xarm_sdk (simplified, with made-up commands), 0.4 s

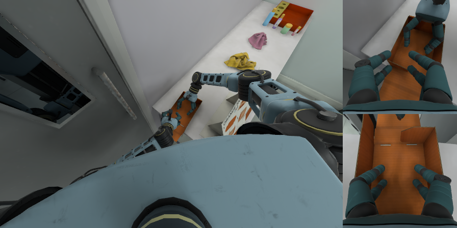R 404 -201 28, -40 49 -77, 77 63 0, 59, tips 19 -38 131, 19 37 131, -19 37 131, -19 -37 131. L 360 -102 92, 67 -38 -64, -50 -87 0, 34, tips 18 25 131, 19 -25 131, -19 -26 131, -19 25 131. Base. Head -17 66. Camera 104 -17 718, 39 -12 -91, -30 -95 0
right.set_servo_cartesian([404.4, -201.0, 27.6, 179.9, -39.3, 129.4])
right.set_gripper_position(449)
right.move_thumb(18.7, -37.8, 130.7)
right.move_index(18.6, 37.3, 130.9)
right.move_middle(-18.6, 37.3, 131.2)
right.move_ring(-18.6, -37.4, 130.9)
left.set_servo_cartesian([360.1, -101.6, 92.0, -179.8, -50.2, -29.8])
left.set_gripper_position(261)
left.move_thumb(18.3, 25.2, 131.1)
left.move_index(18.6, -25.3, 131.0)
left.move_middle(-18.6, -25.6, 130.8)
left.move_ring(-18.6, 25.4, 130.7)
base.move(0.0, 0.0, 0.0)
head.move(-17.3, 66.0)

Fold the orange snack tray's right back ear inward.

right.set_servo_cartesian([403.1, -200.9, 17.5, 180.3, -39.6, 129.2])
right.move_thumb(18.7, -38.0, 130.7)
right.move_index(18.6, 37.5, 130.6)
right.move_middle(-18.6, 47.0, 132.1)
right.move_ring(-18.6, -36.3, 132.0)
left.set_servo_cartesian([260.8, -155.5, 87.9, -180.1, -49.9, -43.9])
left.set_gripper_position(260)
left.move_thumb(18.3, 25.0, 131.1)
left.move_index(18.6, -25.2, 131.1)
left.move_middle(-18.6, -24.8, 130.6)
left.move_ring(-18.6, 25.6, 131.0)
base.move(0.1, -0.1, 0.0)
head.move(-17.2, 65.8)
